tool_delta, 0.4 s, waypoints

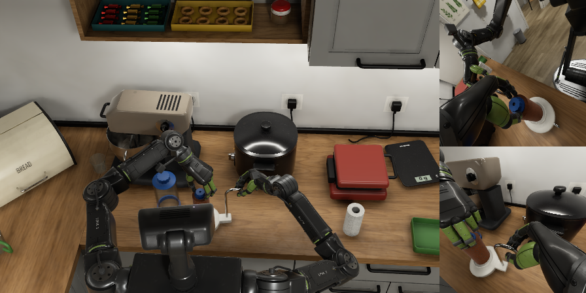R 6 1464 1127, -64 76 -3, -6 0 100, 10, tips 15 34 124, 23 59 126, 6 59 125, -10 40 66, -21 39 60. L -130 1456 1119, 0 100 -1, -86 1 51, 38, tips 15 -21 124, 24 -73 126, 6 -74 125, -10 -40 66, -21 -40 59. Camera 1637, -3 74 67, 100 4 0

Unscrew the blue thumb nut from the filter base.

R501499500499500501501t500500500i501500500m500499500r500500500l500500500 L501501500499500500499t500499500i500502500m500501500r500500499l500500499
